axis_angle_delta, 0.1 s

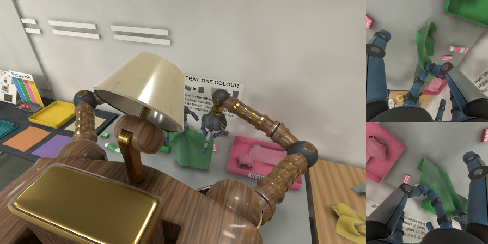R 674 -58 1122, 14 14 -98, 0 99 14, 1, tips 0 -12 179, 115 0 177, 3 9 178, -116 0 177. L 674 108 1123, 13 -18 -97, 52 85 -9, 1, tips 0 10 179, 115 0 177, -3 -11 180, -116 0 177. Base. Camera -249 -229 1908, 75 27 -60, 34 -94 -1

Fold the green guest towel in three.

right position: -1.9 0.1 -1.1; rotation: 0.13 0.99 -0.04 0.9; gripper: 0.0; thumb: 0.0 1.6 -0.9; index: 0.0 0.0 0.0; middle: -0.3 -2.2 -1.4; ring: 0.0 0.0 0.0
left position: -2.0 0.0 -1.1; rotation: 0.11 0.99 0.00 1.2; gripper: 0.0; thumb: 0.0 -1.6 -1.0; middle: 0.3 2.5 -1.6; ring: 0.0 0.0 0.0
base: 0.0 0.0 0.0
